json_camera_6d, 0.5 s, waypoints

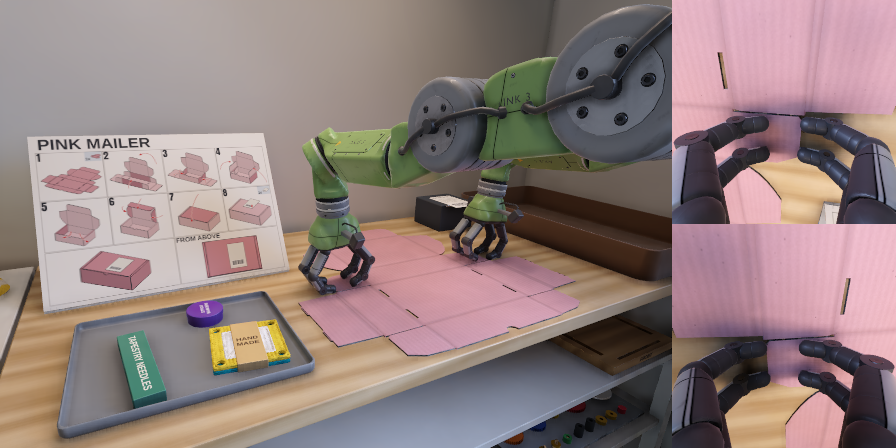R 317 79 971, -15 96 25, -87 0 -50, 31, tips 18 -24 131, 18 23 130, -18 23 130, -18 -23 130. L 5 119 812, 7 93 37, -88 23 -42, 30, tips 18 23 130, 18 -23 131, -18 -23 131, -18 23 131. Base. Camera 353, 3 -96 -29
{"right": {"position": [0.317, 0.079, 0.971], "rotation": [0.475, 0.288, -0.832, -0.868, -0.003, -0.497], "gripper": 0.031, "thumb": [0.018, -0.024, 0.131], "index": [0.018, 0.023, 0.130], "middle": [-0.018, 0.023, 0.130], "ring": [-0.018, -0.023, 0.130]}, "left": {"position": [0.005, 0.119, 0.812], "rotation": [0.471, 0.293, -0.832, -0.879, 0.229, -0.417], "gripper": 0.030, "thumb": [0.018, 0.023, 0.130], "index": [0.018, -0.023, 0.131], "middle": [-0.018, -0.023, 0.131], "ring": [-0.018, 0.023, 0.131]}, "base": [0.000, 0.000, 0.000]}

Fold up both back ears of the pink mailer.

{"right": {"position": [0.317, 0.081, 0.971], "rotation": [0.474, 0.289, -0.832, -0.868, -0.007, -0.497], "gripper": 0.030, "thumb": [0.018, -0.023, 0.132], "index": [0.018, 0.023, 0.130], "middle": [-0.018, 0.023, 0.130], "ring": [-0.018, -0.023, 0.130]}, "left": {"position": [0.019, 0.118, 0.818], "rotation": [0.470, 0.293, -0.833, -0.880, 0.231, -0.416], "gripper": 0.020, "thumb": [0.018, 0.022, 0.131], "index": [0.018, -0.023, 0.131], "middle": [-0.018, -0.023, 0.131], "ring": [-0.018, 0.022, 0.130]}, "base": [0.000, 0.000, 0.000]}
